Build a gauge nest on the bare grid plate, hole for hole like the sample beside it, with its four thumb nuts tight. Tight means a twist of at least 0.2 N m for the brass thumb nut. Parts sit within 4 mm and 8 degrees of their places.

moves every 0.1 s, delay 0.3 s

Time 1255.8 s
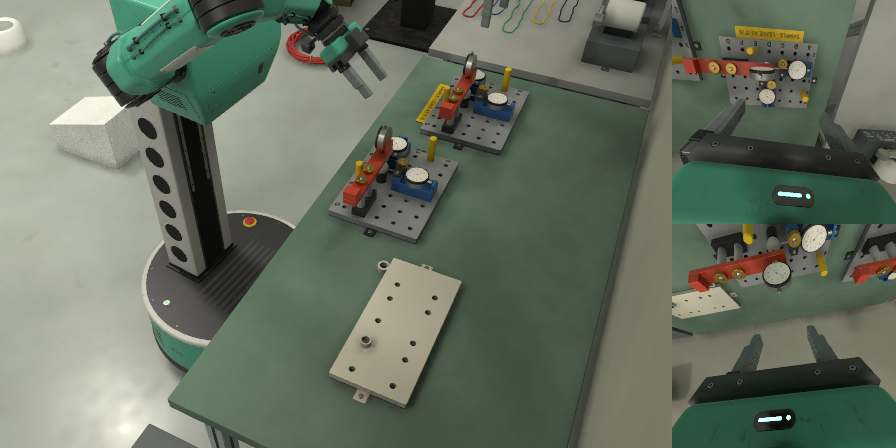C545 R522692542563571468544501590066e457612481 L599694624500600500554500584110e544665695

hold
hold
hold
hold
hold
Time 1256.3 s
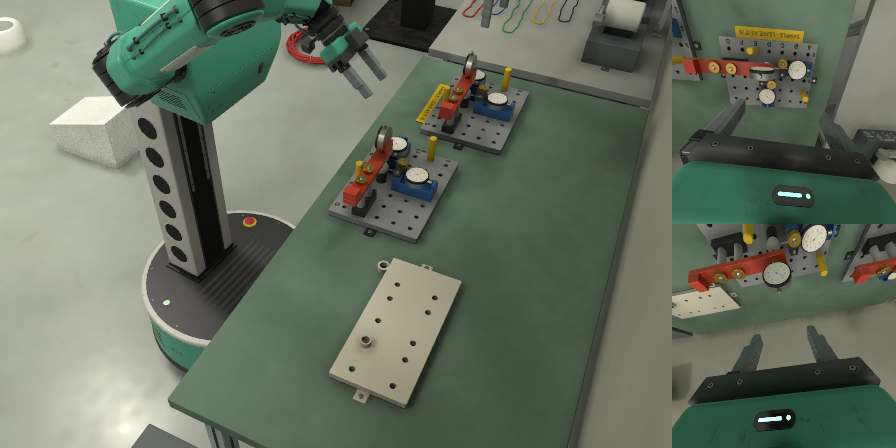C545 R522692542563571468544501590066e457612481 L599694624500600500554500584110e544665695

done
